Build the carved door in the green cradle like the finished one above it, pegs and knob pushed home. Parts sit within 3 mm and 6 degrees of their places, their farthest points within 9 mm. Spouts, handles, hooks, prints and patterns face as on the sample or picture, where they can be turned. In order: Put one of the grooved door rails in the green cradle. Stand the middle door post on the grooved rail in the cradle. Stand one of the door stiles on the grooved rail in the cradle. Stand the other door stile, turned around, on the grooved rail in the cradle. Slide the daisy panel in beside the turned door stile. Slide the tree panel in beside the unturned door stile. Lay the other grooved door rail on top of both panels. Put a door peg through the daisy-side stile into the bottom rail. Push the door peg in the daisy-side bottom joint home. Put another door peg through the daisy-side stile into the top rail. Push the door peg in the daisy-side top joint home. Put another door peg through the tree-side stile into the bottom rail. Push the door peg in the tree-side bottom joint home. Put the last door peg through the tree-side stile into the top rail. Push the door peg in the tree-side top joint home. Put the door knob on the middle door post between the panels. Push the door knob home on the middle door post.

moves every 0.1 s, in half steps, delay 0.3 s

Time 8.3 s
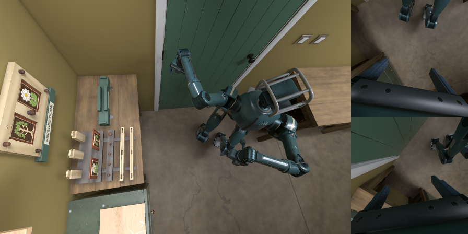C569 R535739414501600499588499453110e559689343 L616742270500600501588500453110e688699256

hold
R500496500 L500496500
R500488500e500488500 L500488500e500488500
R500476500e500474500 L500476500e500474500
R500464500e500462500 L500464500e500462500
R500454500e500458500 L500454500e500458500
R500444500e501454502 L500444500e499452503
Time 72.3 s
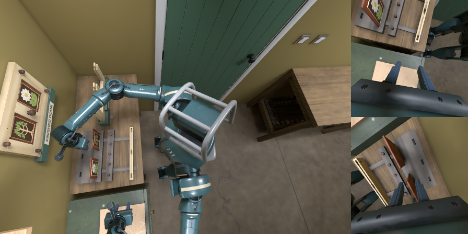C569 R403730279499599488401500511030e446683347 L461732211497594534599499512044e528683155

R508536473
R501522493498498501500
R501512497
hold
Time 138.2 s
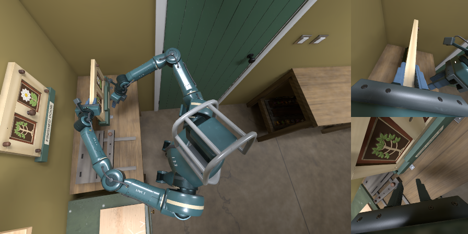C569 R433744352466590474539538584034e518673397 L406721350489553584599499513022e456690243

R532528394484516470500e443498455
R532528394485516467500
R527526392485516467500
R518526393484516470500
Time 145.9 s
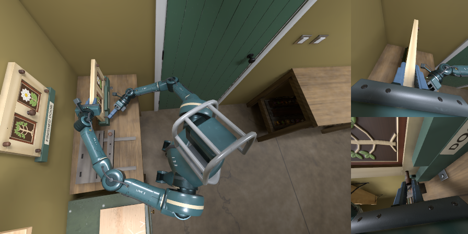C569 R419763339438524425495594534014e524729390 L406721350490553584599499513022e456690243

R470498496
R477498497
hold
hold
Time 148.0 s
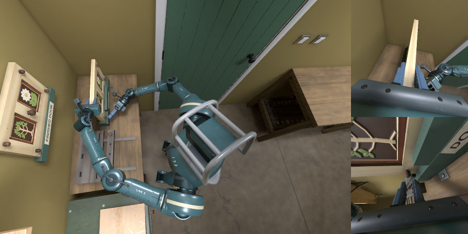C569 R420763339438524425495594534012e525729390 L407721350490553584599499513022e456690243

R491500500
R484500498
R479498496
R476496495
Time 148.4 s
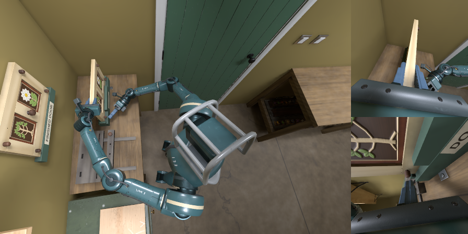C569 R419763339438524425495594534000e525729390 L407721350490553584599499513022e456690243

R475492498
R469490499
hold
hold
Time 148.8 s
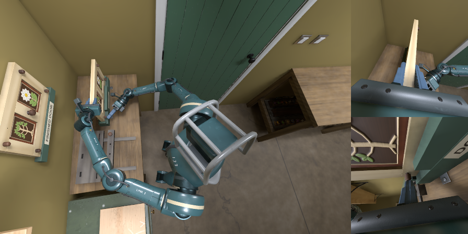C569 R417763339439524424495594534000e522729388 L407721351489553584599500513022e456690243

hold
hold
R503498501500504500500
R530500498501502497534
R552506475500500485500
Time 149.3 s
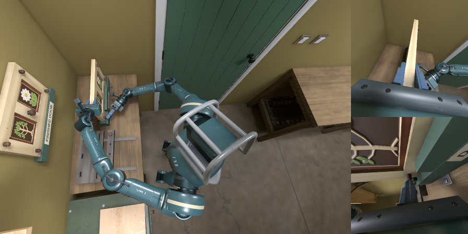C569 R416763338440525424495594534000e521729388 L407721351489553584599500513022e456690243

R558506453499504474500
R545504434501506467500
R535506426501506462500
R525504423500504461500
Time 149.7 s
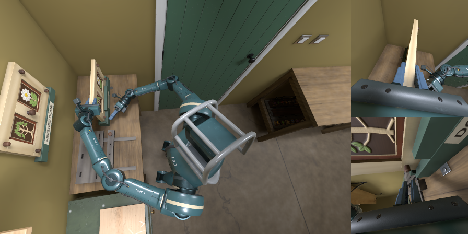C569 R423763335442529424502594534013e525727391 L406721350490553584599499513022e456690243

R519504424500504461500
R514504422500506461500e423426484
R511506421502506460500
R508506420502506460500
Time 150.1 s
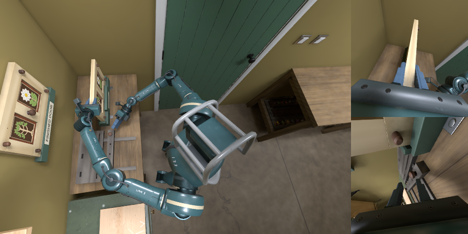C569 R430764319448543426527590534034e522717395 L407721350490553584599499513022e456690243

R505506421502506460500
R505504421502506460500
R505504423503506462500
R506504421501506462500
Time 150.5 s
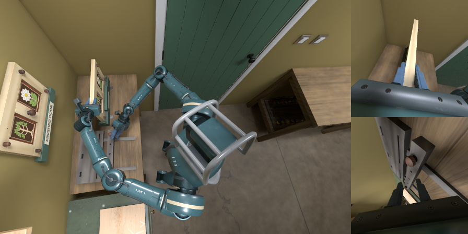C569 R432765302459557428552579532034e505701389 L407721351490553584599499513022e456690243

R506502419501506462500
R506502419500506461500
R504500420500506461500
R500502421500506461500
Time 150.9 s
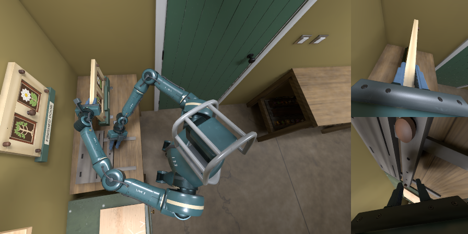C569 R432765286473566430573561530034e489690375 L407721351490553584599499513022e456690243

R494500422501506462500
R489500422501504462500
R488500422501504462500
R484500424501506462500
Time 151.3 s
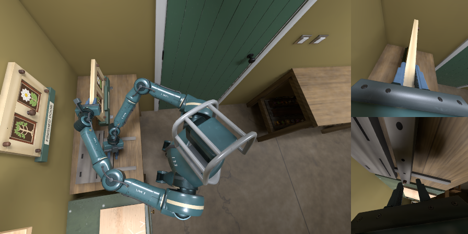C569 R433766269490572431589538526034e480688359 L407721351490553584599499513022e456690243

R484500430501506467500
R485498447500504476500
R490498467500502485500
R494500485499502492500
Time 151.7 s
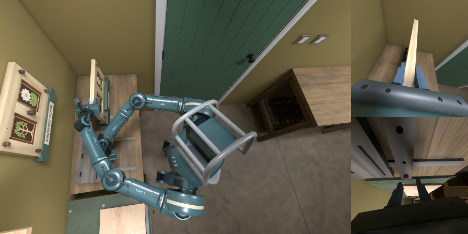C569 R430766253508572431597511523034e475693339 L406721351490553584599499513022e456690243

R496500495
R497500499
hold
hold
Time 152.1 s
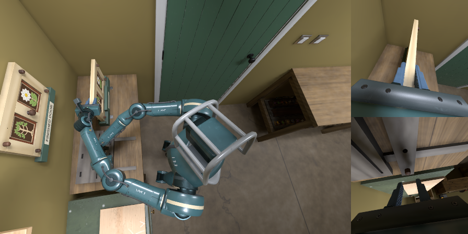C569 R428766246514571431598501522034e475698327 L407721350490553584599499513022e456690243

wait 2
R503516501502500499491
R503532501
R503538501
R501532502
R500520500
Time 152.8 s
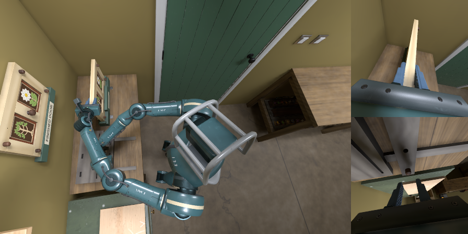C569 R428767246514571431598501521030e475699327 L407721350490553584599499513022e456690243

hold
hold
R500500500500500500475
hold
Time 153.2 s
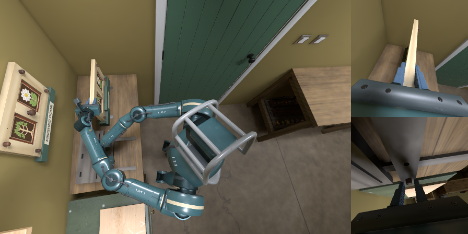C569 R428773247515571431598501521025e476703325 L407721350490553584599499513022e456690243

hold
hold
hold
hold
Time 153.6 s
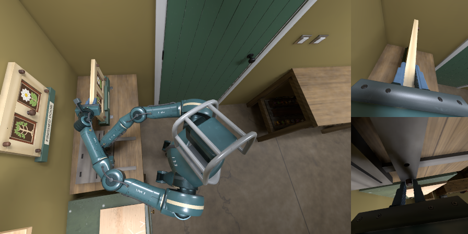C569 R428773246515571431598501522015e476704325 L406721350490553584599499513022e456690243

R500484500
R501464502
R502440504501500502500
R504428509502498505500
R517426528505492515500
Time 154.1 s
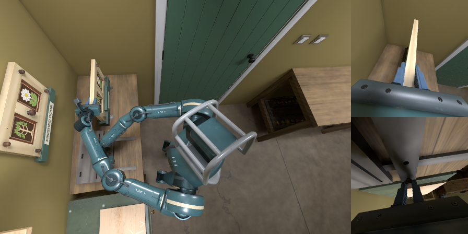C569 R428771246514571431598501521014e476703325 L406721350490553584599499513022e456690243

R530432548507488525500
R537438558508486534500
R537442560509484535500
R536446561508484534500
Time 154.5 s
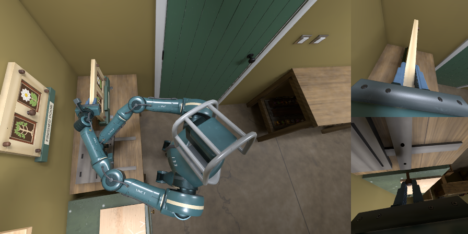C569 R431757250511574434597508525014e474690333 L406721350490553584599499513022e456690243

R532448562508486534500
R525452567510486533500
R519454573511484535500
R512460578511484535500
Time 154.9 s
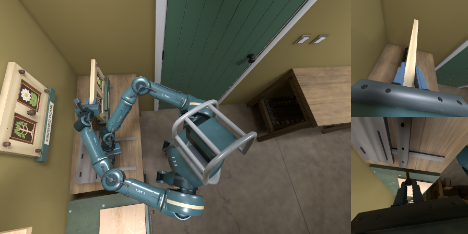C569 R438744263497579439588531535014e479670349 L406721350490553584599499513022e456690243

R507464580508486534500
R500466583508486534500
R497466587509486535500
R498466589511486535500
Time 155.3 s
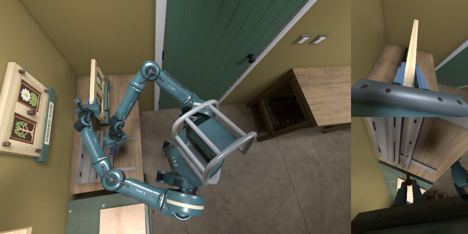C569 R442735278483581444574548547014e489655360 L407721350490553584599499513022e456690243

R497468587510486533500
R497468587508486534500e567510573
R498468584509486535500e569536581
R496470585509486535500e572556584
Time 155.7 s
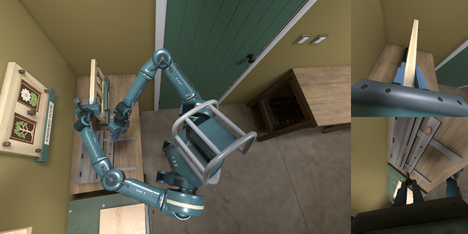C569 R442728297468578447554561557014e502649373 L407721350490553584599499513022e456690243

R491474583509486535500e570570578
R481482581509486535500e560580565
R473490578509486535500e550574550
R461504574508486534500
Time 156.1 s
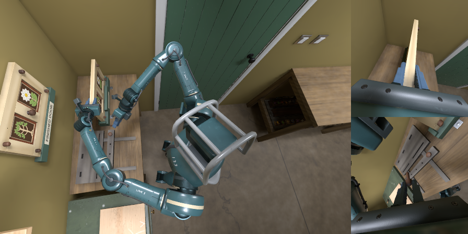C569 R441721314454572448531568566014e517655389 L407721350490553584599499513022e456690243

R450514570508488534500
R441522563508488534500
R437522554509488531500
R445516533507492521500
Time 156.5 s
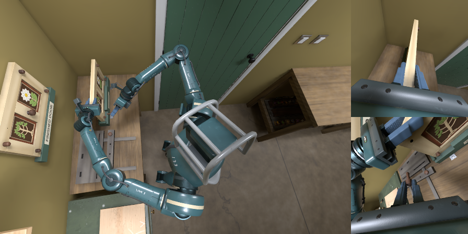C569 R435720331442562447507568573014e528670400 L407721350490553584599499513022e456690243

R459506512
R476500500502500504500
R488500499
R496500500
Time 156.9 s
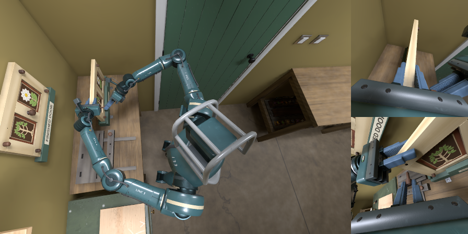C569 R424724340436554446490564576014e526679402 L406721350490553584599499513022e456690243

hold
hold
hold
hold
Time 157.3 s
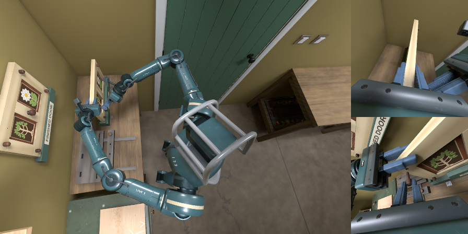C569 R421723340435554446490564576014e524680401 L406721350490553584599499513022e456690243

R491502500498498501500
R484502498
R479502496
R477500497
R475500498
R471500498
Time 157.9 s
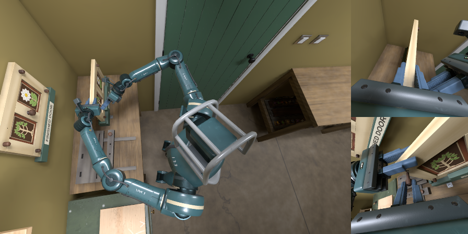C569 R419724340435553445489564576014e522681400 L406721350490553584599499513022e456690243

R466500498
R466498498
R475498498
hold
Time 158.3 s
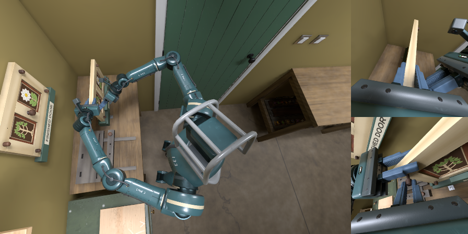C569 R415724339436554445489564576014e519681399 L406721350490553584599499513022e456690244

hold
hold
R498500501
R504500500500500500510
R504500500500500500507
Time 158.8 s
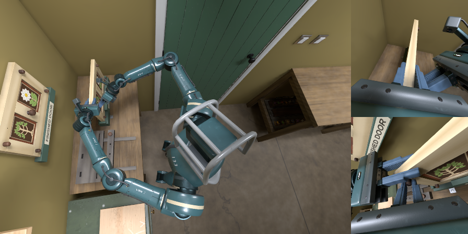C569 R413724339436554445489564576014e516682397 L406721350490553584599499513022e456690244

hold
hold
R503502501
R519502503
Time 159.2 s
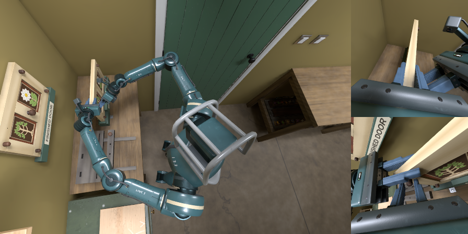C569 R413724339436554445489564576021e516682398 L406721350489553584599499513022e456690243

R533502505
R528502505
R514502502
R503502501499498498500
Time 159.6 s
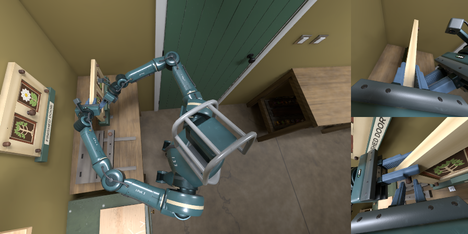C569 R416724339436554445489564576021e518682398 L406721350489553584599499513022e456690243

hold
hold
R499500498500500500478
hold
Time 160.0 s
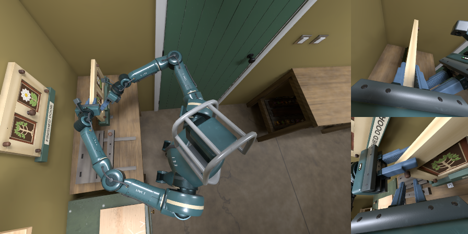C569 R419724340437554444488564576021e521682400 L406721350489553584599499513022e456690243

hold
hold
hold
hold
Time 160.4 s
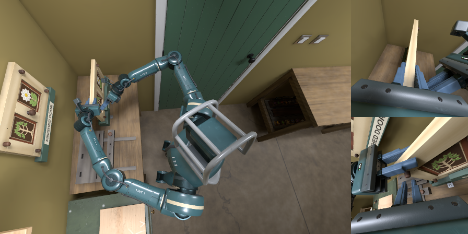C569 R419724339437554444488564576008e521682400 L406721350489553584599499513022e456690243

R498500501
R492500501
R485500500
R479498498
R476498495
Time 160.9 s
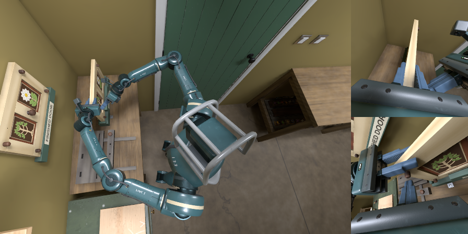C569 R418724339437554444488564576000e521682400 L406721350489553584599499513022e456690243

R473496499
R472494497
hold
hold
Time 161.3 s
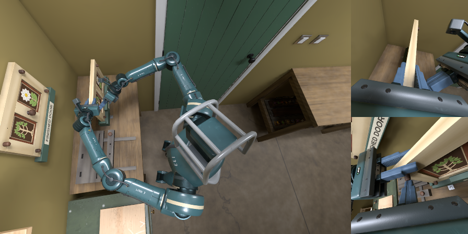C569 R415724339438555444489565576000e518682399 L406721350490553584599499513022e456690244

hold
hold
R507498501499502503500
R532502503497502499540
R545514498493506490540e532486514
